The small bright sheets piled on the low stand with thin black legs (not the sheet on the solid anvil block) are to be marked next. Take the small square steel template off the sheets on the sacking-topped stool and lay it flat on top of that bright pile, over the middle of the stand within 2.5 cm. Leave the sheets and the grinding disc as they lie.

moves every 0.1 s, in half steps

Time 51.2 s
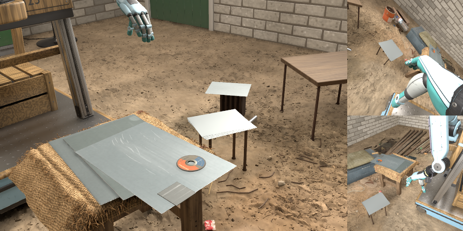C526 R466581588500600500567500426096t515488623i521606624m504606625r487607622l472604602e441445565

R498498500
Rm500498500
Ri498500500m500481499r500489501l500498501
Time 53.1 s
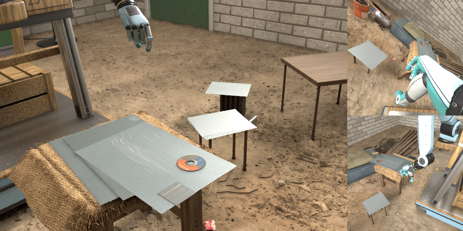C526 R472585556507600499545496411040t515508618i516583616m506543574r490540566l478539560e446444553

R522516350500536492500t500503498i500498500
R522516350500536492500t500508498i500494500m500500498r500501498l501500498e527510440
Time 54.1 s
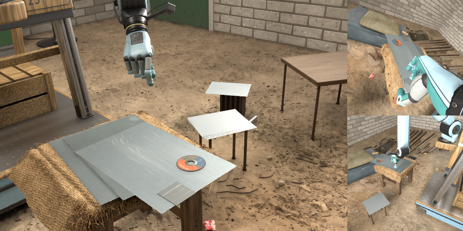C526 R481592496517598493496494400036t516512612i516582613m506543574r490541566l479539560e457449524

R522514352500536490500
R522514352498536492500
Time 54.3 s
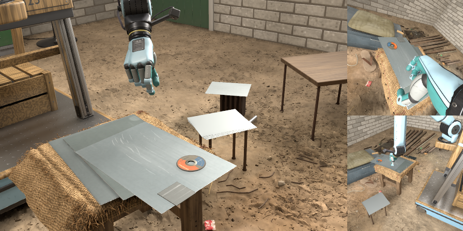C526 R483593485519598492486494401036t516511612i516582613m506543574r490541566l479539560e458451518

R522514352498536492500
R522514350500536490500
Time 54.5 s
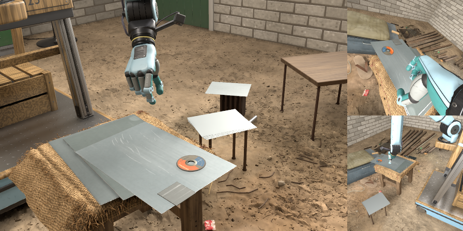C526 R485594473520597489476494403036t516511612i516582613m506543574r490541566l479539560e459454511

R522514350500536490500
R524514352500536490500
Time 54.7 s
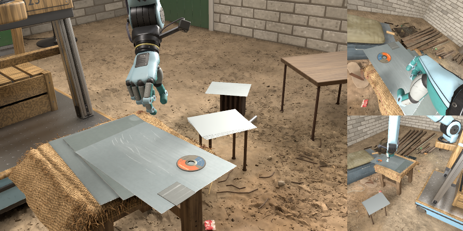C526 R487596464521597488469495405036t516511612i516582613m506543574r490541566l479539560e460456504

R524514352500536490500
R524514352500536490500
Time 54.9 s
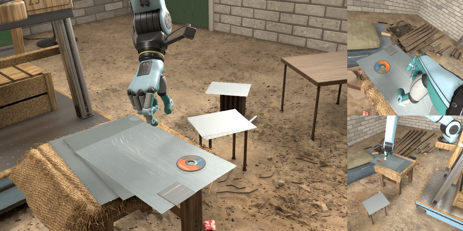C526 R489597452522596486460496409036t516511612i516582613m506543574r490541566l479539560e460459497

R522516352500536490500
R522520354500536490500e497556412
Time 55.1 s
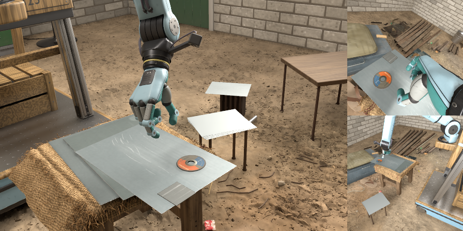C526 R491598440523596483451497413036t516511612i516582613m506543574r490541566l479539560e459463489

R522526356498536490500
R520534366498534492500
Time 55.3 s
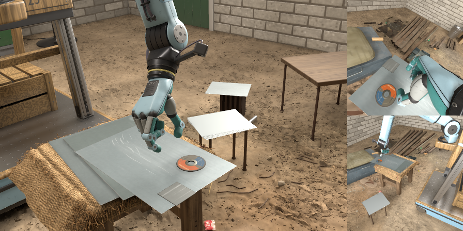C526 R493601426524595480440499420036t516511612i516582613m506543574r490541566l479539560e459468482

R518544382500532492500
R513546412500526492500
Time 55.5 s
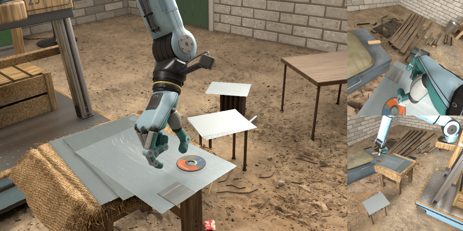C526 R494603417524595478435499424036t516511612i516582613m506543574r490541566l479539560e459474475

R509542440500518494500
R505530466500512496500
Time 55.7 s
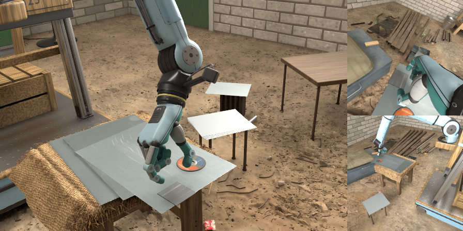C526 R495608409524594477428501430036t516511612i516582613m506543574r490541566l479539560e459479471

hold
hold
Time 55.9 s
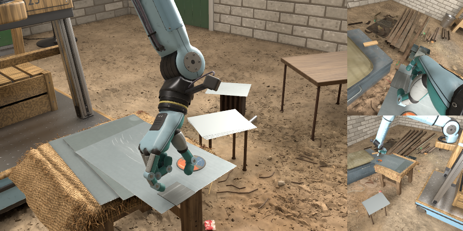C526 R496610407524594476427502432036t516511612i516582613m506543574r490541566l479539560e459482469

R500500498
hold
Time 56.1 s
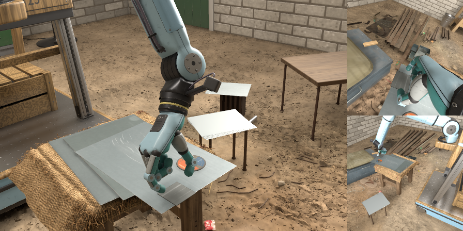C526 R496610407524594476426502432036t516511612i516582613m506543574r490541566l479539560e458482469

hold
hold
hold
hold
R500496502
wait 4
R500500498
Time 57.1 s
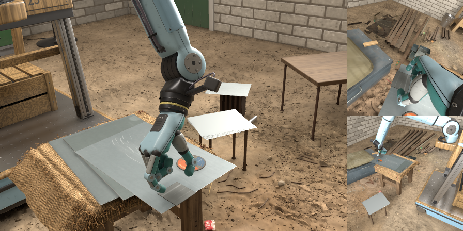C526 R496610407524594476427502432036t516511612i516582613m506543574r490541566l479539560e459482469

R500504496498498500500
R500508494
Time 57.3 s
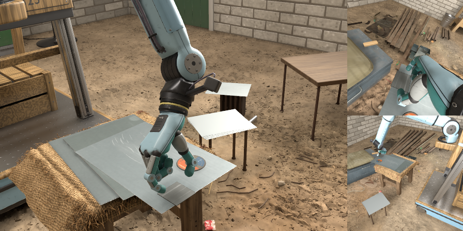C526 R496610407524594476427502432036t516511612i516582613m506543574r490541566l479539560e459483469

R500508496
R502510496500498500500
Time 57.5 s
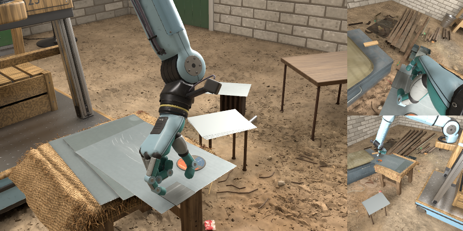C526 R496611406524594476427501432036t516511612i516582613m506543574r490541566l479539560e459484469

R502510496
R500512496
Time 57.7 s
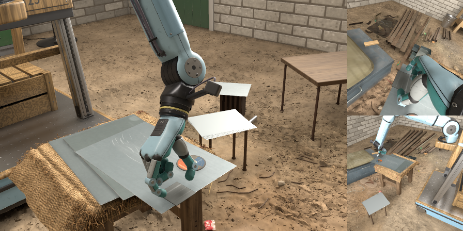C526 R496612406524594476427501431036t516511612i516582613m506543574r490541566l479539560e459485469

R500512498
R500512500
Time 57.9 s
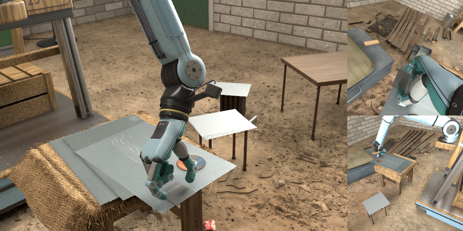C526 R496613406524594476428501431036t516511612i516582613m506543574r490541566l479539560e459486469

R500512500
R500512500
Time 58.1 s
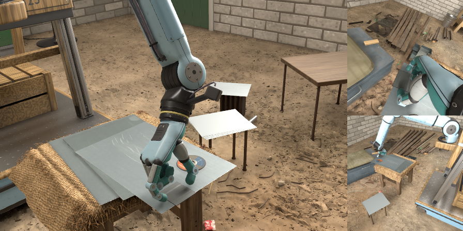C526 R496614406524594476428501431036t516511612i516582613m506543574r490541566l479539560e459487469

R500514500
R498514500
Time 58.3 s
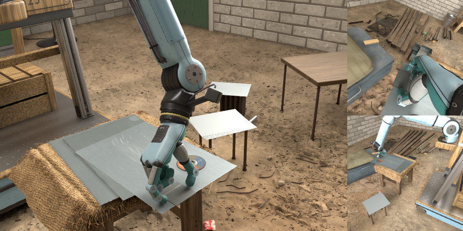C526 R496615406524594476428501431036t516511612i516582613m506543574r490541566l479539560e460487468

R500496500i499500500
Rt499501500
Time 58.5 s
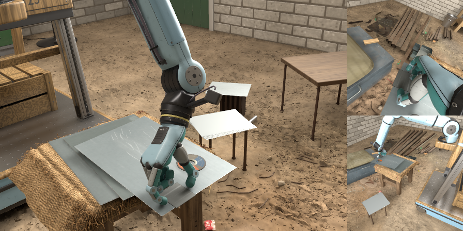C526 R496616406524594476428501431036t516511612i515582613m506543574r490541566l479539560e460488468

R500490500
hold
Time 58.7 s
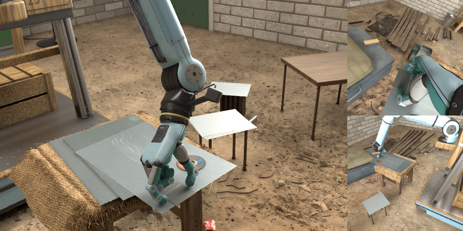C526 R496615406524594476428501431035t515512612i515582613m506543574r490541566l479539560e459487468

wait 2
R500502502
R500504502500500498500t500501498i500499498
R500506502t500503500i500497500r500500499l500500499
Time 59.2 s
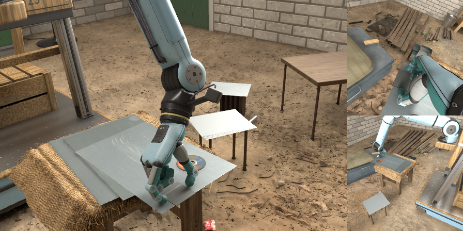C526 R496615406525594476428501431035t515512611i515581612m506543574r490541566l479539560e459487468

R498508500t500506499i501494499m500500497r500500497l500500497
R500508500t500506499i501494499l501500497
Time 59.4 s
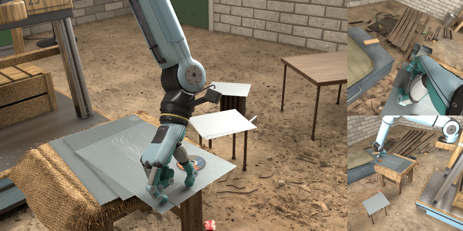C526 R496616406525594476428501431033t515514611i515580612m506543574r490541566l479539559e460488468

Rm500500497r500500497
Rm500500497r500500497l501501498
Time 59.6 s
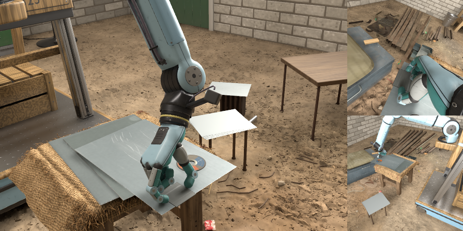C526 R496616406525594476428502431030t516515610i516578611m506543571r490540563l479539557e460488468

Rm500500497l500500498
R500496500m500500497r500500497l500500498
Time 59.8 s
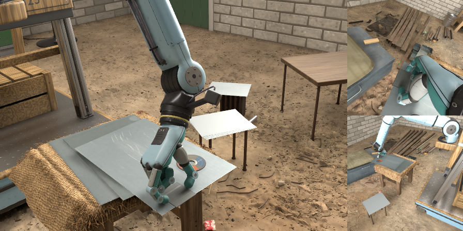C526 R496616406525594476428502431030t516515610i516578611m506544570r490540562l479540556e460488468

R498488502m500500497r500500497l500500498
R498480502
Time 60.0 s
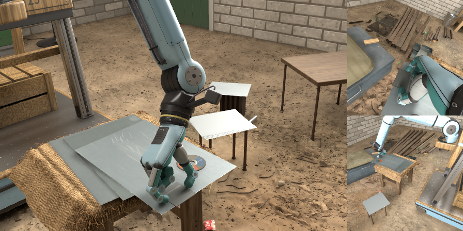C526 R496616406525594476428502431030t516515610i516578611m506544568r490540560l479540555e459488468

R500474500m500500497r500501497l500501498
R500466500t500504499i500496499m500500497l500501498
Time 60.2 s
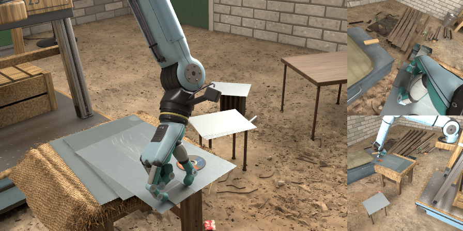C526 R496614406525594476428502431030t515516610i516578611m506544566r491541558l479540553e459486468

R500466500m500501498r499501498
R500472500m500501498r499501499l500501499
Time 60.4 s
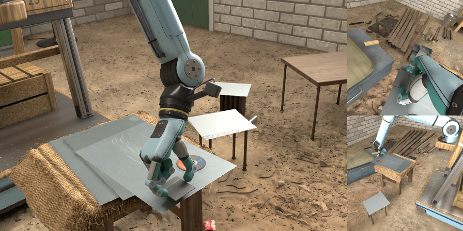C526 R496612406525594476428502431030t515516610i515578611m506544564r490541557l479541552e459484468

R500482500l500501499
Rr500502499
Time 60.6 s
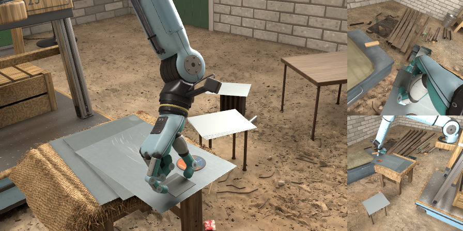C526 R496610406525594476428502431031t515516610i515578611m506545563r490542556l478542551e458483468

hold
hold
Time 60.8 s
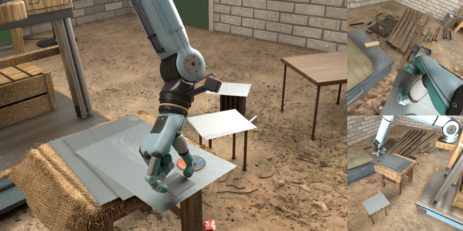C526 R496610406525594476428502431031t515516610i515578611m506545562r490543556l478542551e458483468

R502486514500496500500
R506474530500492500500
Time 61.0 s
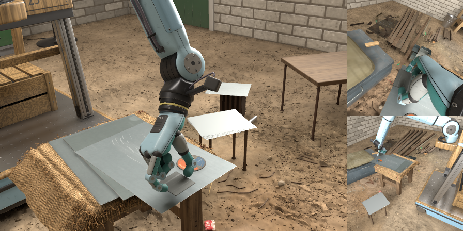C526 R496610406525594476428502431031t515516610i515578611m506545562r490543556l478542551e458482469

R513460554500484500500
R519456576500480500500
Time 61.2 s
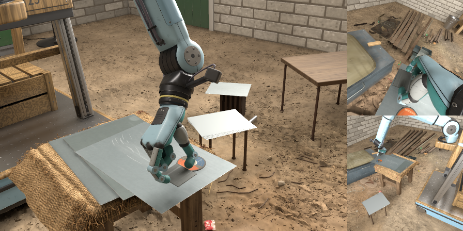C526 R497606411526594477431502427031t515516610i515578611m506545562r490543556l478542551e458479471

R526458600500474500500e513444568
R530462618500472500500e515446580
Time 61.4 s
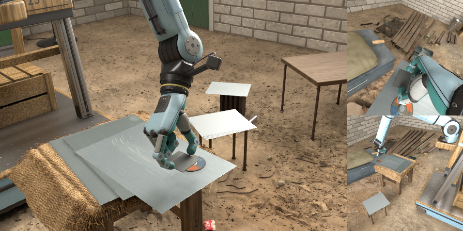C526 R500603419528594479437502423031t515516610i515578611m506545562r490543556l478542551e459474476

R532472630500470500500e517454584
R534482635500468500500e519464588
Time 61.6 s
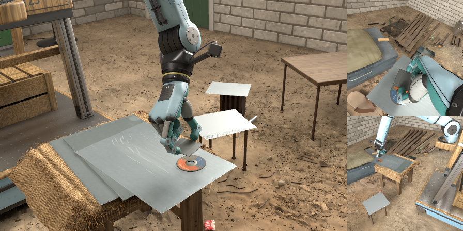C526 R503601429530594482443502418031t515516610i515578611m506545562r490543556l478542551e460470482

R534490637500468500500e519472588
R534494639500468500500
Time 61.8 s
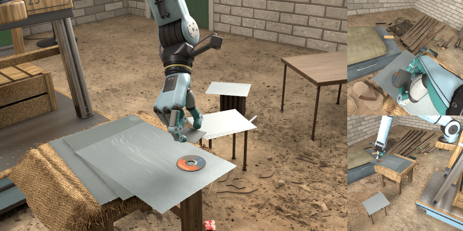C526 R506600440531594484451502413031t515516610i515578611m506545562r490543556l478542551e462468489

R534498639500468500500
R534500639500468500500
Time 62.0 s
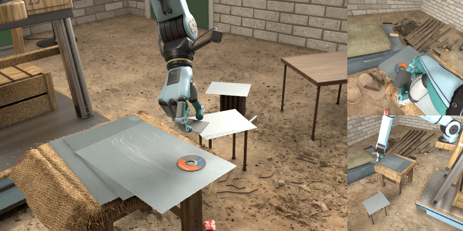C526 R508600448532594486457501410031t515516610i515578611m506545562r490543556l478542551e463466496

R536500637500468500500
R534500637500468500500
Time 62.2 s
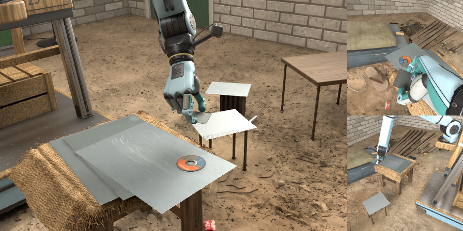C526 R511601462533594490467501406031t515516610i515578611m506545562r490543556l478542551e465466502

R536502637500466500500
R534504637500466500500
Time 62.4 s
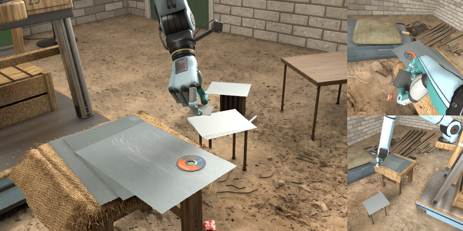C526 R514601473534594493476501403031t515516610i515578611m506545562r490543556l478542551e465465508

R534512637500468500500
R534520635500468500500e513518576
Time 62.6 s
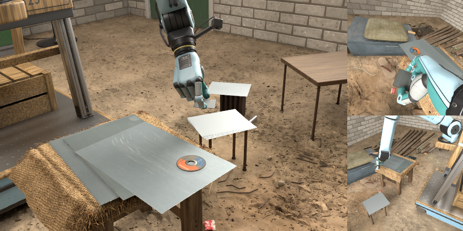C526 R517602484534594496484501401031t515516610i515578611m506545562r490543556l478542551e466466513

R534532633500468500500
R534542629500468500500
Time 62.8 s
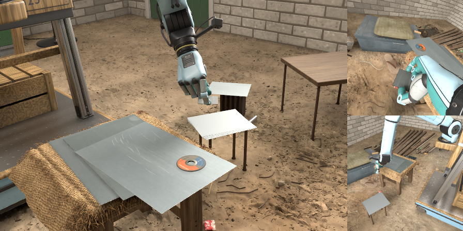C526 R520605495534594499493501400031t515516610i515578611m506545562r490543556l478542551e467467519

R532556626500468500500
R530566622500468500500
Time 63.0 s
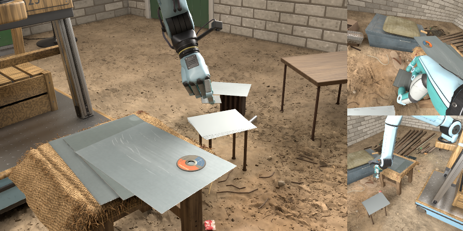C526 R523609505534594502502501400031t515516610i515578611m506545562r490543556l478542551e469471525

R530574618502466498500
R530578614500466498500
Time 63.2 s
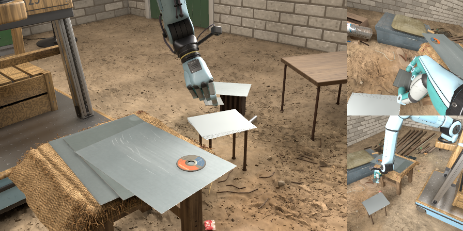C526 R525616514534594505511501401031t515516610i515578611m506545562r490543556l478542551e471477530

R530582610500466498500
R528586610500468500500
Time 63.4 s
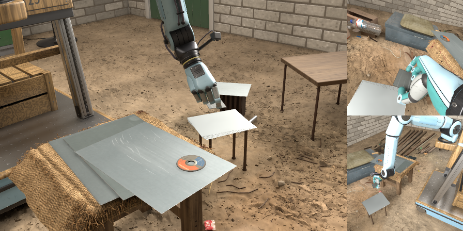C526 R528622523533594508520501402031t515516610i515578611m506545562r490543556l478542551e472483534

R526590606500474500500
R526590602500478500500
